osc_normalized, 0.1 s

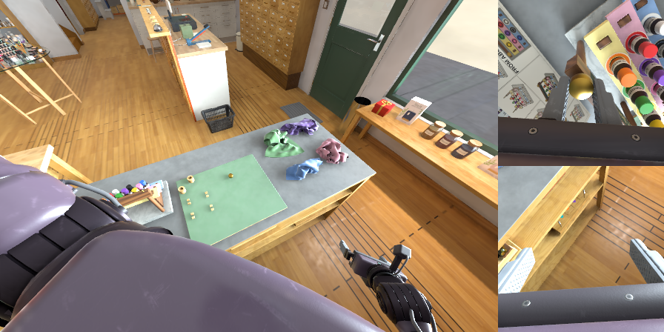R 369 -259 233, 64 0 -77, 1 -100 0, 110. L 78 711 244, 1 -1 -100, 99 15 1, 26. Base. Camera 120 34 835, 56 25 -79, 41 -91 0

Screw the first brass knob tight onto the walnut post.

[0.000, 0.000, 0.000, 0.000, 0.000, 0.000, -1.00, 0.000, 0.000, 0.000, 0.000, 0.000, 0.000, 0.32, 0.000, 0.000, 0.000]
